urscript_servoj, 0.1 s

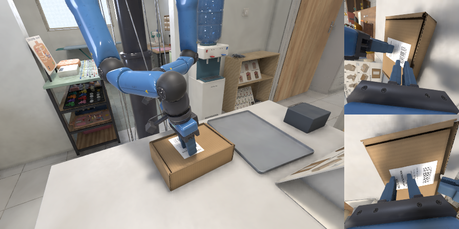R joints -21 18 81 11 -94 -72, 515 -3 871, 0 21 -98, -100 -6 -2, 30. L joints -52 -13 107 -42 -68 153, 413 12 883, 74 5 -67, -67 -4 -75, 10. Torso joints 745. Base. Camera 872 -197 1234, -80 32 -51, 40 91 -5
servoj([-0.3630, 0.3111, 1.4164, 0.2000, -1.6480, -1.2488]) # right
rq_move(173) # right
servoj([-0.9051, -0.2325, 1.8680, -0.7248, -1.1828, 2.6627]) # left
rq_move(227) # left
set_torso([0.745])
set_base([0.000, 0.000, 0.0000])

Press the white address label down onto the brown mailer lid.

servoj([-0.3618, 0.3081, 1.4105, 0.1989, -1.6394, -1.2522]) # right
servoj([-0.8058, -0.3147, 1.9439, -0.6863, -1.1152, 2.5849]) # left
set_base([0.000, 0.000, -0.0003])
